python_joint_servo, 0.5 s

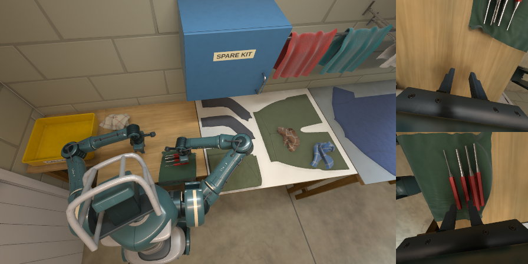R joints 120 45 -126 131 -83 66 163, 334 -172 57, 1 0 -100, 100 8 1, 27. L joints 86 27 -81 108 88 -98 -10, 406 69 88, 0 2 -100, -100 -2 0, 34. Torso joints 322. Base. Camera -56 -201 1080, 49 -6 -87, -9 -100 2
right.servo_j([2.098, 0.792, -2.201, 2.288, -1.442, 1.156, 2.844])
right.gripper.move(0.027)
left.servo_j([1.494, 0.479, -1.420, 1.877, 1.538, -1.719, -0.166])
left.gripper.move(0.034)
torso.move(0.322)
base.move(0.000, 0.000, 0.000)

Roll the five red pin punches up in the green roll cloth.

right.servo_j([2.071, 0.941, -2.182, 2.138, -1.428, 1.257, 2.576])
right.gripper.move(0.034)
left.servo_j([1.483, 0.235, -1.476, 1.699, 1.490, -1.674, -0.075])
